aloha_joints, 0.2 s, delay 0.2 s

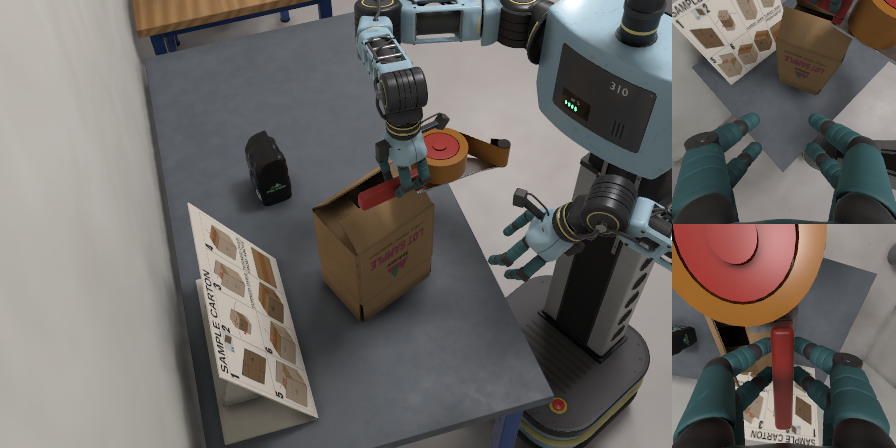R joints 91 44 -75 106 94 -105 -17, 450 -158 1165, 0 0 -100, 17 98 0, 15, tips 18 -17 130, 19 15 131, -19 15 130, -19 -17 130. L joints 68 56 -54 124 92 -77 87, 433 88 1178, 21 -53 -82, -93 -37 0, 50, tips 19 33 131, 19 -33 131, -19 -33 131, -19 33 131. Torso joints 809. Base. Camera 1080 538 2192, -36 -53 -77, -77 63 -7
[1.191, 0.971, -0.940, 2.173, 1.601, -1.337, 1.511, 0.45, 0.019, 0.033, 0.131, 0.019, -0.033, 0.131, -0.019, -0.033, 0.131, -0.019, 0.033, 0.131, 1.582, 0.765, -1.306, 1.850, 1.647, -1.829, -0.301, 0.14, 0.018, -0.017, 0.130, 0.019, 0.015, 0.131, -0.019, 0.015, 0.130, -0.019, -0.017, 0.130, 0.809, 0.000, 0.000, 0.000]

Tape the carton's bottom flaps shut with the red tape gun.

[1.189, 0.974, -0.939, 2.171, 1.603, -1.335, 1.506, 0.45, 0.019, 0.033, 0.132, 0.019, -0.033, 0.132, -0.019, -0.033, 0.131, -0.019, 0.033, 0.131, 1.584, 0.755, -1.306, 1.835, 1.655, -1.836, -0.304, 0.01, 0.019, 0.007, 0.118, 0.019, -0.022, 0.107, -0.019, -0.021, 0.107, -0.019, 0.019, 0.109, 0.809, -0.037, -0.109, 0.057]
